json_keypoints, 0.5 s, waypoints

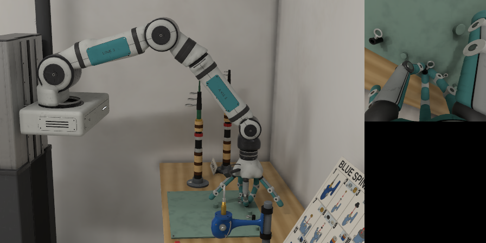R 676 28 24, 0 0 -100, 13 99 0, 11, tips 0 -13 147, 113 -36 129, 8 10 147, -8 11 147, -113 -36 129. Camera 629 -1504 681, -11 96 -25, 99 11 1
{"arm": {"points": [676.0, 28.5, 144.0, 674.1, 13.1, 24.1, 678.0, 43.4, 24.0], "thumb": [0.0, -13.3, 147.0], "index": [112.5, -36.4, 129.4], "middle": [7.5, 10.2, 147.4], "ring": [-8.3, 11.1, 146.9], "little": [-112.6, -36.5, 128.8]}}

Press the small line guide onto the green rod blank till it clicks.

{"arm": {"points": [673.2, 30.8, 208.5, 672.1, 20.6, 88.5, 674.7, 40.5, 88.4], "thumb": [0.0, -7.1, 143.4], "index": [101.1, -32.8, 139.0], "middle": [4.1, 5.9, 144.2], "ring": [-5.8, 7.7, 143.9], "little": [-103.5, -33.3, 136.4]}}
